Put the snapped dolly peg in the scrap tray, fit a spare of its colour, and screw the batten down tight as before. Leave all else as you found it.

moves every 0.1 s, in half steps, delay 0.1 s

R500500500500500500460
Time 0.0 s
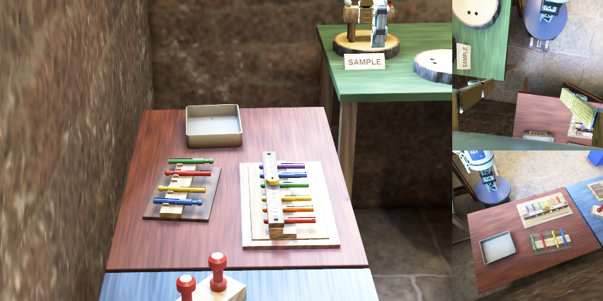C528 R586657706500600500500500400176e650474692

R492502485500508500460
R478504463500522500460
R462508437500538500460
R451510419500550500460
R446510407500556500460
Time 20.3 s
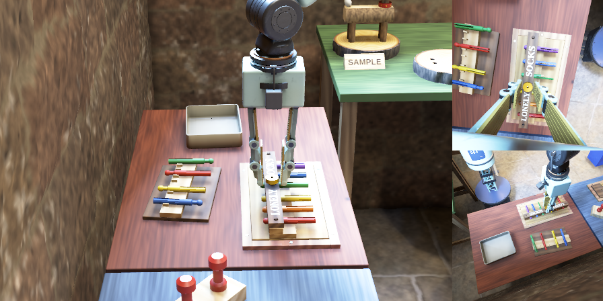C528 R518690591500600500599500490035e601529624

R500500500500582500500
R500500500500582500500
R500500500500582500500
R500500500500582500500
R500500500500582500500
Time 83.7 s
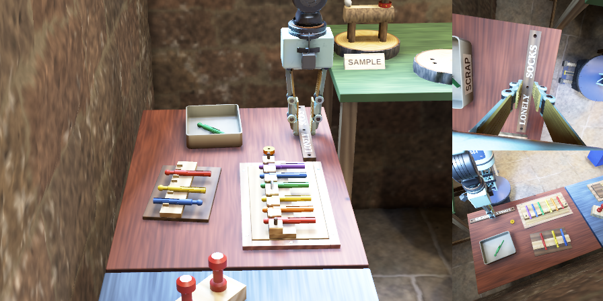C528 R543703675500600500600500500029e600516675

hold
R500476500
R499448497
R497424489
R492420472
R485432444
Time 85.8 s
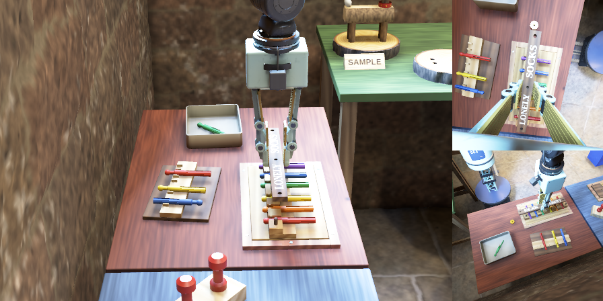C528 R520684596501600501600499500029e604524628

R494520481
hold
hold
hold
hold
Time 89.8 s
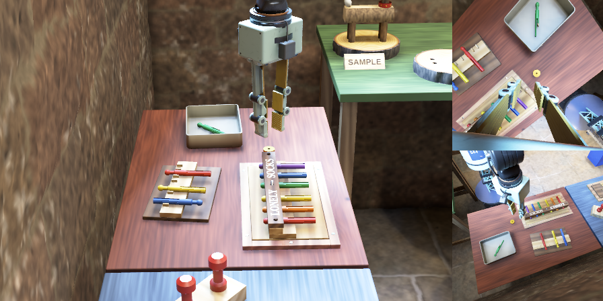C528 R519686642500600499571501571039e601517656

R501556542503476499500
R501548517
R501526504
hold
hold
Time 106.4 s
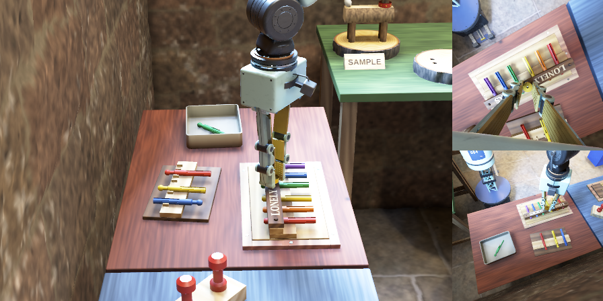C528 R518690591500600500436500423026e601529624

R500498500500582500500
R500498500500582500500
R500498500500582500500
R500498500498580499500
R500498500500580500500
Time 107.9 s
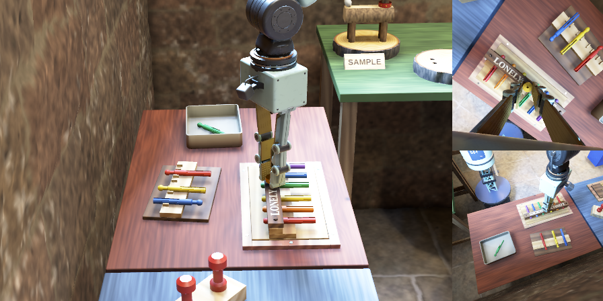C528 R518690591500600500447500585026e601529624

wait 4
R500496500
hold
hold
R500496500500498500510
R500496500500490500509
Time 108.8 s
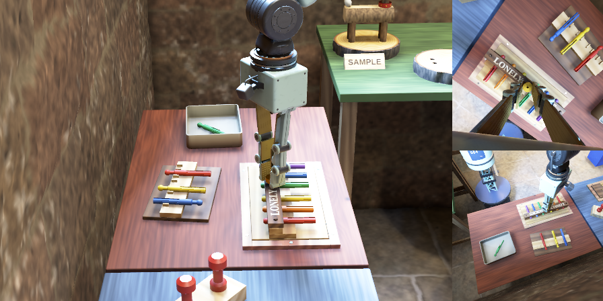C528 R518690591500600500447500585026e601529624

R500496500500462500500
R502500501500434500500
R502502501500420500500
R500500500500418500500
R500500500500418500500
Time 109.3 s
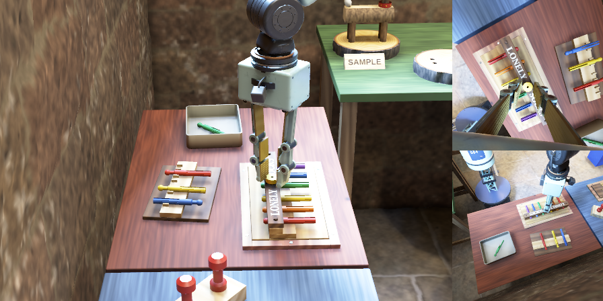C528 R518690591500600500413500549035e602528624

R500500500500418500500
R500500500500418500500
R500500500500420500500
R500500500500418500500
R500500500500418500500
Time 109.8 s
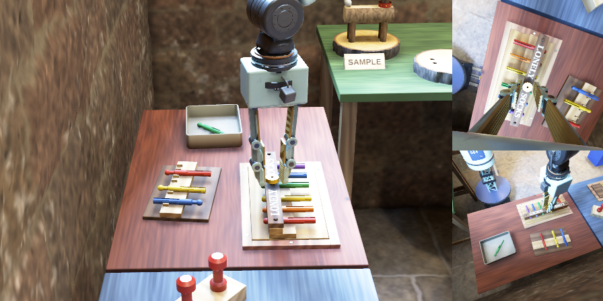C528 R518690591500600500403500475035e602528624

R500500500500418500500
R500500500500418500500
R500500500500418500500
R500500500500418500500
R500500500500418500500
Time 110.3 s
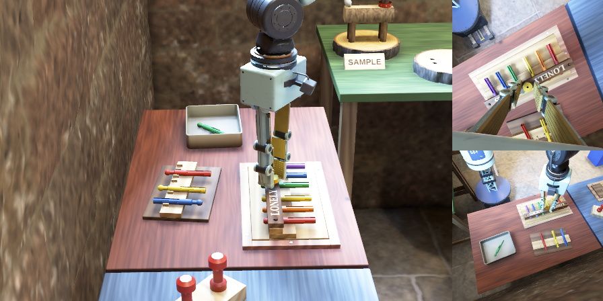C528 R518690591500600499448499415035e601528625

R500500500500418500500
R500500500502418501500
R500500500502418501500
R500500500500418500500
R500500500500418500500
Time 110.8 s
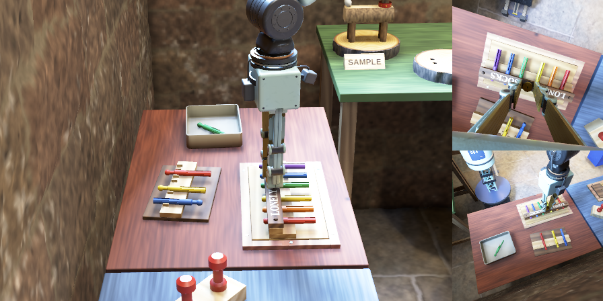C528 R518690591500600500530500405035e601529624

R500500500500418500500
R500500500500418500500
R500500500500418500500
R500500500500420500500
R500500500500420500500
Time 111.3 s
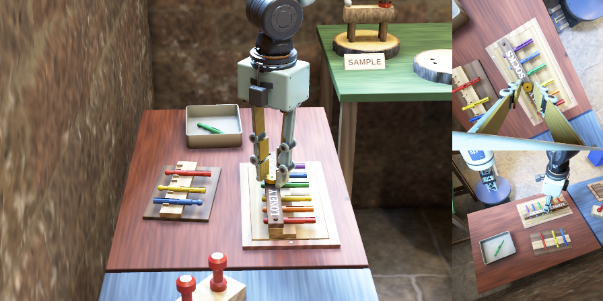C528 R518690591500600500584500446035e601529624

R500500500500418500500
R500500500500418500500
R500500500500418500500
R500500500500418500500
R500500500500418500500
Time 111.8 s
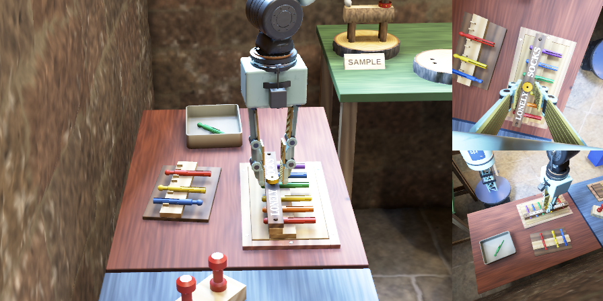C528 R518690591500600500598500519035e601529624

R500500500500418500500
R500500500500418500500
R500500500500420500500
R500500500500418500500
R500500500500418500500
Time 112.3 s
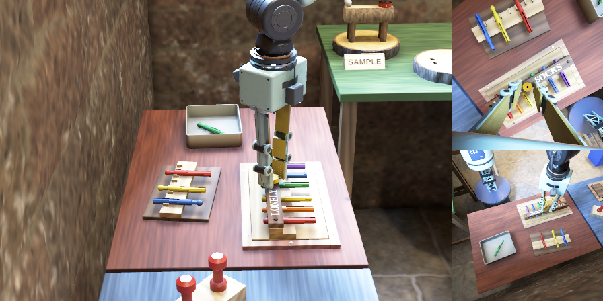C528 R518690591500600500557500582035e601529624

R500500500500418500500
R500500500500418500500
R500500500500418500500
R500500500498440499500
R500500500498474499500
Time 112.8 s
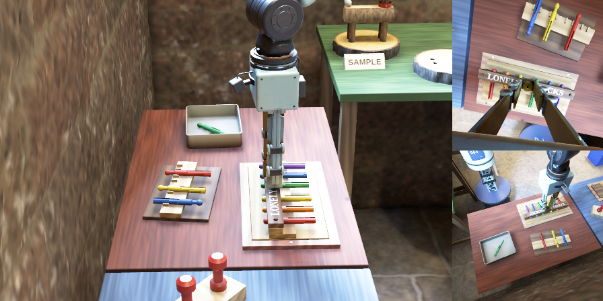C528 R518690591500600500485500599035e601529624

hold
hold
hold
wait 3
R500502500502502501487
R500502500502508501500
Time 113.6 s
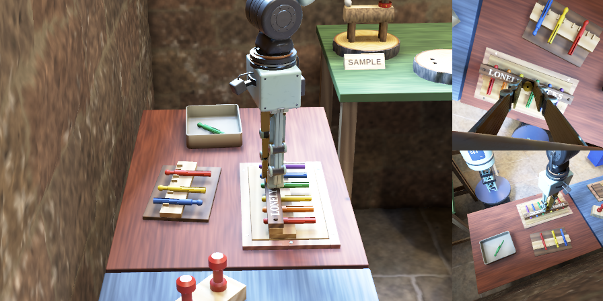C528 R518690591500600500480500598035e601529624

R500500500500536500500
R499498502500566500500
R500500500500580500500
R500500500500582500500
R500500500499582502500
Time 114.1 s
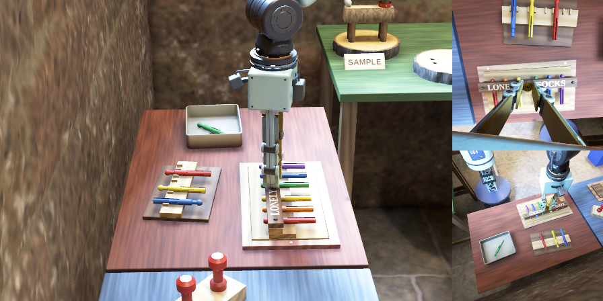C528 R518690591500600500528500596026e601529624

R500500500500582500500
R500500500500584500500
R498500499500582500500
R500500500500582500500
R500500500500582500500
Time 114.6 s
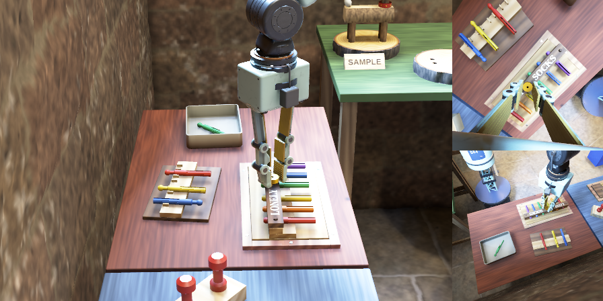C528 R518690591500600500587500549026e601529624

R500500500500582500500
R500500500500582500500
R500500500500582500500
R500500500500582500500
R500500500500582500500
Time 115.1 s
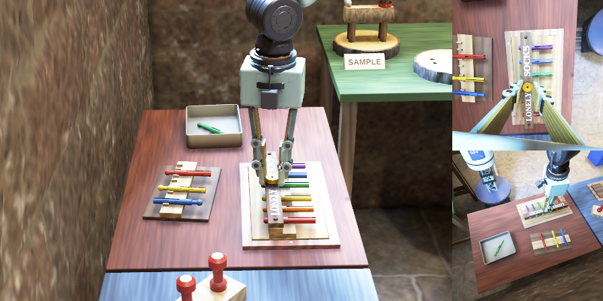C528 R518690591500600500597500474026e601529624

R500500500500582500500
R500500500500582500500
R500500500500582500500
R500500500500582500500
R500500500500582500500
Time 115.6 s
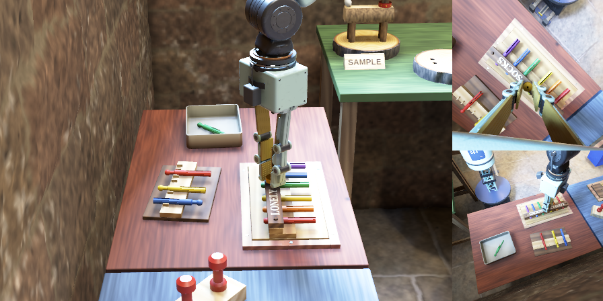C528 R518690591500600500551500414026e601529624

R500500500500582500500
R500500500500582500500
R500500500500582500500
R501500498500582500500
R501500498500582500500
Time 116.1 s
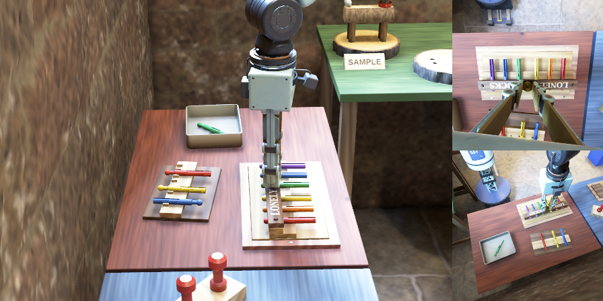C528 R518690591500600500477500403026e601529624

R501500498500582500500
R500500500500582500500
R500500500500582500500
R500500500500582500500
R500500500500582500500
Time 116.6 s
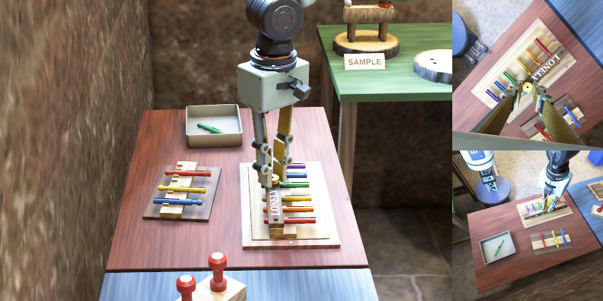C528 R518690591500600500412500453026e601529624

R500500500500582500500
R500500500500582500500
R500500500500580500500
R500500500500582500500
R498500499500582500500
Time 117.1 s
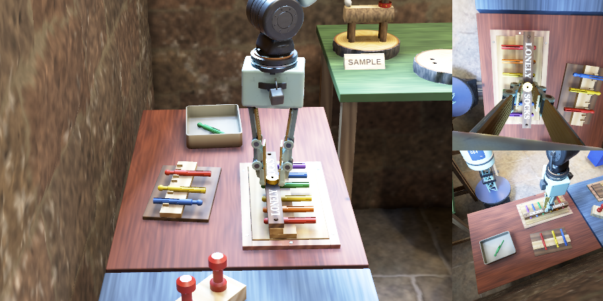C528 R518690591500600500402500519026e601529624

R498500499500582500500
R498500499500582500500
R500500500500582500500
R500500500500560500500
R500500500500528500500
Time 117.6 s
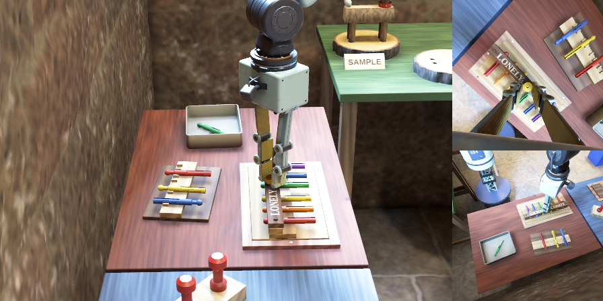C528 R518690591500600500442500581026e601529624

hold
hold
R500500500500498500510
R500500500500490500509
R500500500500462500500
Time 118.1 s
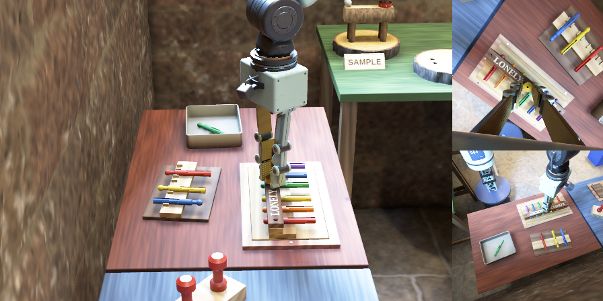C528 R518691591500600500446500584029e601529624

R500500500500434500500
R500500500500418500500
R500500500500416500500
R500500500500416500500
R500500500500422500500
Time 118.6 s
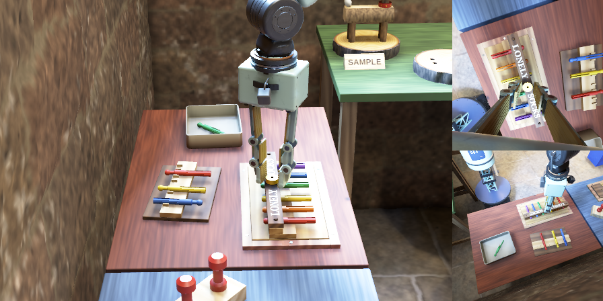C528 R518690591500600500406500535035e601529624

R500500500500450500500
hold
hold
hold
R500500500500502500482
R500500500500508500500
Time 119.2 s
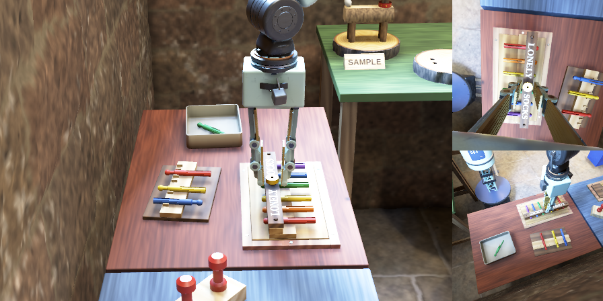C528 R518690591500600500400500505035e601529624

R500500500500530500500
R500500500500552500500
R500500500500562500500
R500500500500562500500
R500500500500562500500
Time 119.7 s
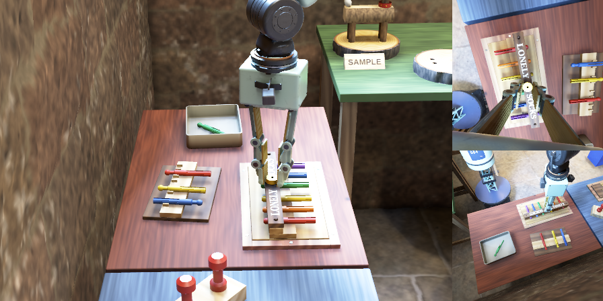C528 R518691591500600500407500537026e601529624

R500500500500562500500
R500500500500562500500
R500500500500558500500
R500500500500538500500
hold
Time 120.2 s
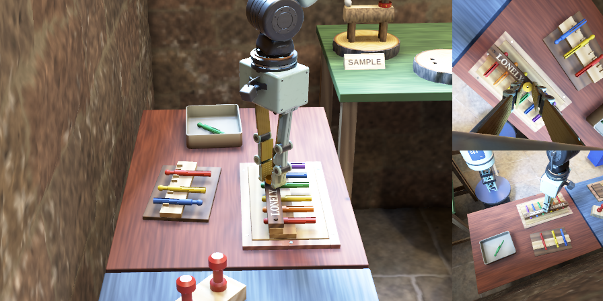C528 R518691591500600500442500582025e601529624

hold
hold
R500500500500498500510
R500500500500490500509
R500500500500462500500
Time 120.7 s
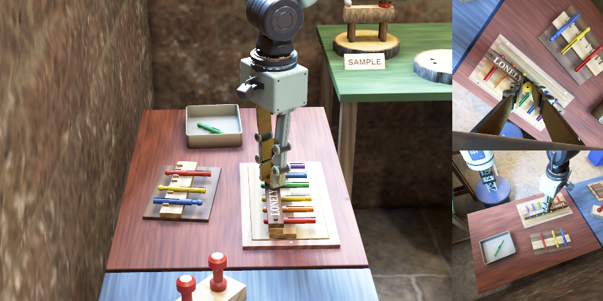C528 R518691591500600500446500584029e601529624

R500500500500434500500
R500500500500420500500
R500500500500418500500
R500500500500418500500
R500500500500418500500
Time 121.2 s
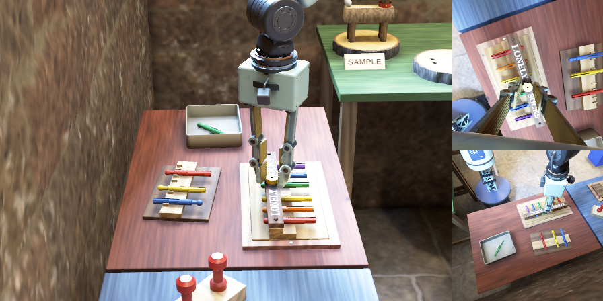C528 R518691591500600500404500529035e601529624

R500500500500418500500
R500500500500418500500
R500500500500418500500
R500500500501418498500
R500500500500418500500
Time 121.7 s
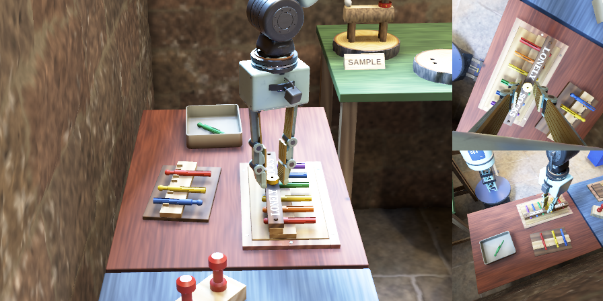C528 R518691591500600500408500461035e601529624

R498502499500418500500
R500500500500418500500
R500500500500418500500
R500500500500418500500
R500498500500418500500
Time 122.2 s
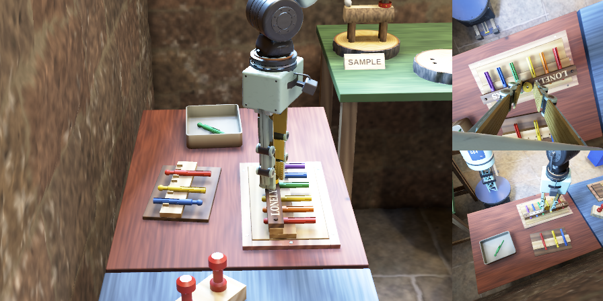C528 R518691591500600500462500408035e601529624

R500500500500418500500
R500500500500418500500
R500500500500418500500
R500500500500418500500
R500500500500420500500
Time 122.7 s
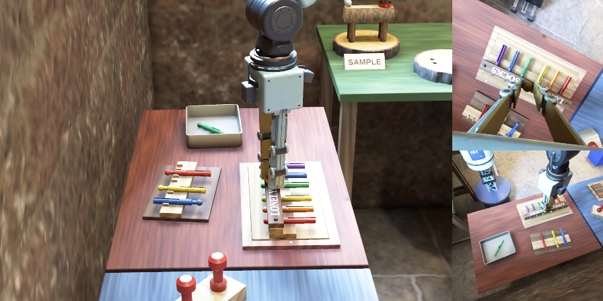C528 R518691591500600500537500407035e601529624

R500500500500420500500
R500500500500418500500
R500500500500418500500
R500500500500418500500
R500500500500418500500
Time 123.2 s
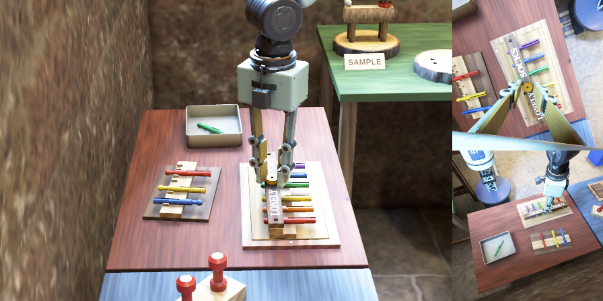C528 R518691591500600500591500459035e601529624

R500500500500418500500
R500500500500418500500
R500500500500418500500
R500500500499418502500
R500500500500420500500
